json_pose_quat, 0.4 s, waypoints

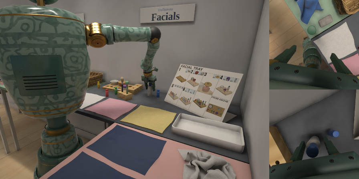R 280 -647 60, 15 -25 -96, -84 -55 1, 58. L 344 59 228, 0 0 -100, 0 -100 0, 110. Base. Camera -855 -193 448, 91 -26 -31, -27 -96 1
{"right": {"position": [0.280, -0.647, 0.060], "rotation": [0.074, 0.870, -0.471, 0.126], "gripper": 0.058}, "left": {"position": [0.344, 0.059, 0.228], "rotation": [0.000, -1.000, 0.000, 0.000], "gripper": 0.110}, "base": [0.000, 0.000, 0.000]}

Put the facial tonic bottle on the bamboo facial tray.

{"right": {"gripper": 0.054}, "left": {"position": [0.344, 0.059, 0.227]}, "base": [0.000, 0.000, 0.001]}
